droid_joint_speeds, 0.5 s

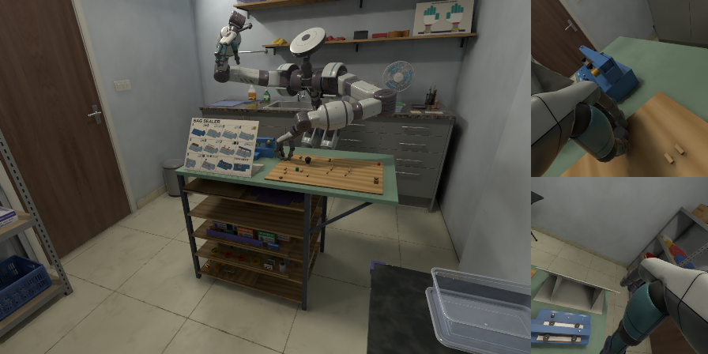R joints 128 48 -52 109 -102 112 -127, 650 -221 1370, -1 0 -100, 100 0 -1, 119, tips 21 -14 152, 30 130 154, 6 130 155. L joints 104 58 -90 109 103 -51 -43, 638 162 850, 0 0 -100, -9 100 0, 20, tips 21 -37 153, 34 -76 155, 9 -78 155. Torso joints 421. Base. Camera 1874 995 1395, -71 -57 -41, -61 79 -4

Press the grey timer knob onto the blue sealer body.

[0.00, 0.00, 0.00, 0.00, 0.00, 0.00, 0.00, 0.00, 0.000, 0.000, 0.000, 0.000, 0.000, 0.000, 0.000, 0.000, 0.000, 0.05, 0.01, 0.04, 0.03, 0.01, -0.06, 0.06, 0.97, 0.001, -0.014, -0.005, -0.002, 0.007, -0.003, -0.001, 0.008, -0.003, 0.000, 0.000, 0.000, 0.000]
